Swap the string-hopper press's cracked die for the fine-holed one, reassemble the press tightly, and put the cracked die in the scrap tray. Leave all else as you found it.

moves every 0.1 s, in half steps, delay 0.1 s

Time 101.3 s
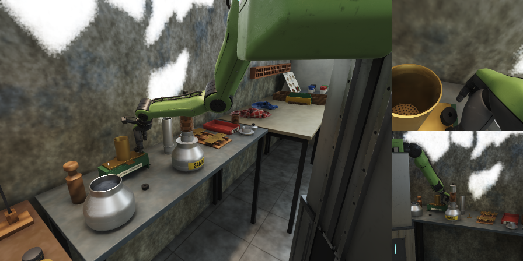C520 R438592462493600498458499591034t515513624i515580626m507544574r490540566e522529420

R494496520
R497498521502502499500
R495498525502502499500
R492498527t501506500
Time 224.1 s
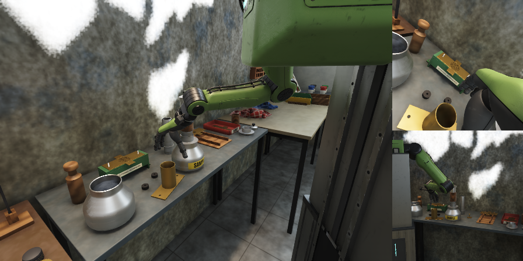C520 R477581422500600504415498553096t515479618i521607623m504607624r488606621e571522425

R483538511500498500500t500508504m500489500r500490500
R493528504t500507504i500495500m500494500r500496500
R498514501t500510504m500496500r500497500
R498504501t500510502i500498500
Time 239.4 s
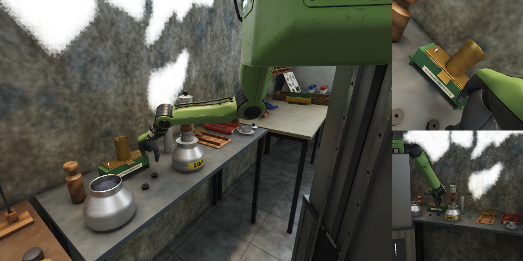C520 R456598439506599514414498550026t515516625i515572625m506543574r490541565e547535415

R506534494498496501500t500502500i499503500r500500501
R503518498
hold
Rm499500500
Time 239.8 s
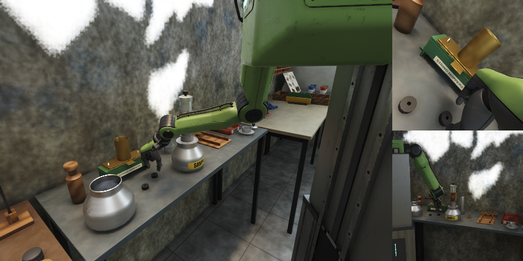C520 R458604438506599513412499548025t515519624i515574625m507543574r490540566e547536414

R500500500
R500502500
R498510501500500500500
R499522503499500498500
R501530504
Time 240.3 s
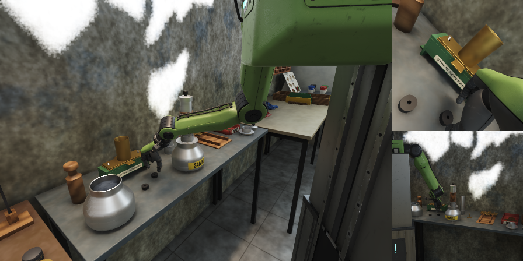C520 R458606439506599513412499548026t515518625i515575625m506543574r490540566e547536413

R502532506
R501528504498500501500
R501522502
R500514500
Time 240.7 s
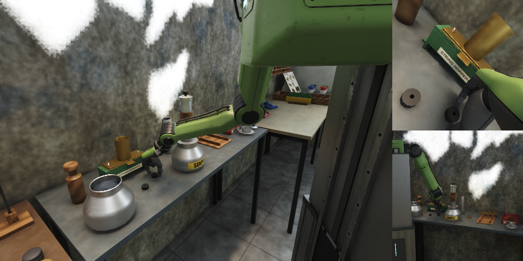C520 R458612440507599512412500548026t515518625i515575625m506543574r490540566e544537412

R499510498
R500506500500500500500
hold
hold
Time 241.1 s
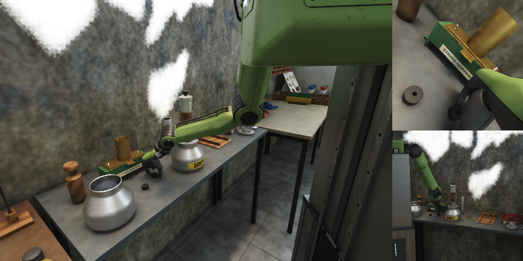C520 R458614440507599511412500548026t515518625i515575625m506543574r490540566e543537411

Rt500505500i500496500
Rt500513500i500489500
Ri500489500
Rt500507500i501492500
Rt501504499i501496499r500500499
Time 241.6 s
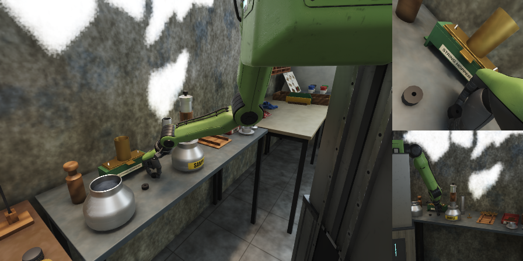C520 R458614440506599511412500548012t515528625i515567626m506543574r490540566e543537411

Rt501509497i501491497m500500497r500500497
Rt501513496i501488496
Rm500500497r500500497
Ri502488497m500500497r500500497
Rm500500497
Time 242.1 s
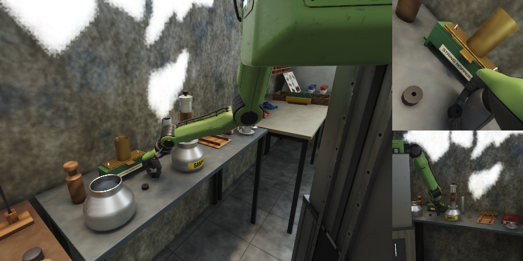C520 R458614440507599511412500548010t515529624i515565625m506543571r490540563e544537411

Rm500500497r500500497
R499498498m500500497r500501497
R499492498
R500482500500502500500m500500497r500501497
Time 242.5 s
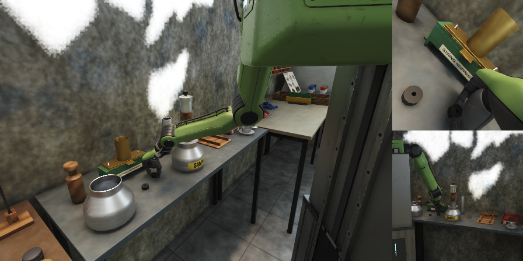C520 R458614440507599511412500548010t515529624i515565625m506543567r490541560e544537411

R499464503502506499500
R496446505502508499500
R486420512503514501500t502512497m500501498r500501499
R474402522504520499500
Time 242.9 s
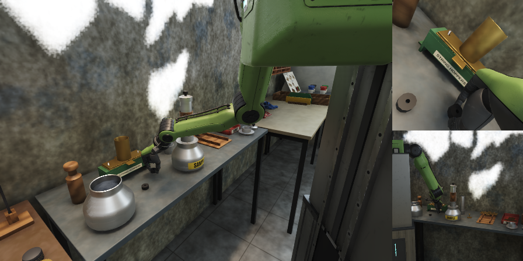C520 R457605440507599512414500552010t515529624i515565625m506543564r490542557e545535415

R449412546504526499500
R430440565502530499500
R427466567497530499500
R436478559496526501500
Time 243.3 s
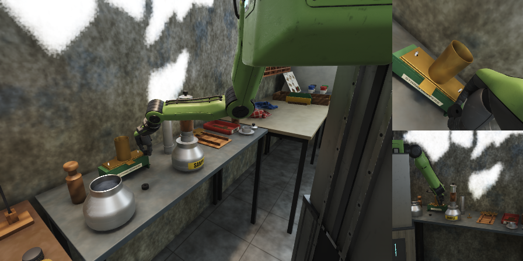C520 R448590449509599513424499565011t515529624i515565625m506544563r490543556e536533419

R454482542496518501500
R473484527498512501500
R488490515500506500500
R497496507500502500500
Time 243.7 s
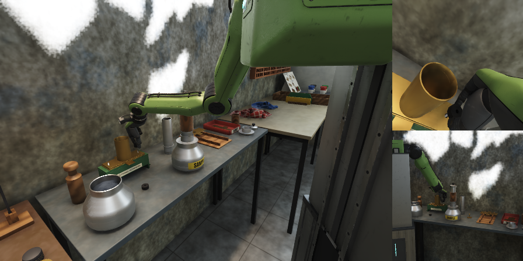C520 R437586458511599508435501576011t515529624i515565625m506544563r490543556e521530419

hold
hold
hold
R502506499
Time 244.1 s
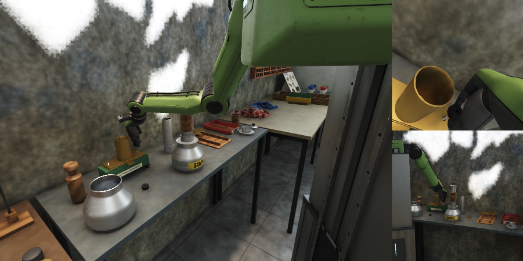C520 R437586458511599508435501576011t515529624i515565625m506544563r490543556e520530420

R502512499501496502500
R503516498501494502500
R502516499501494502500
R502516499500496500500
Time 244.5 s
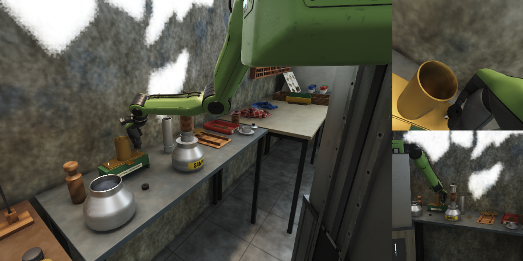C520 R437588458510599509433500575011t515529624i515565625m506544563r490543556e521530419

R500514500500496500500
R499512498
R499506498
R500502500
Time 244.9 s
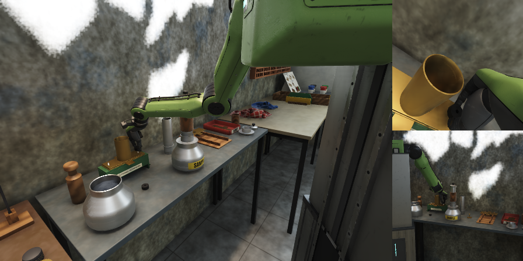C520 R437591458510599509432500573011t515529624i515565625m506544563r490543556e521531418

hold
R500500500
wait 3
R500504500
R500506500498502501500
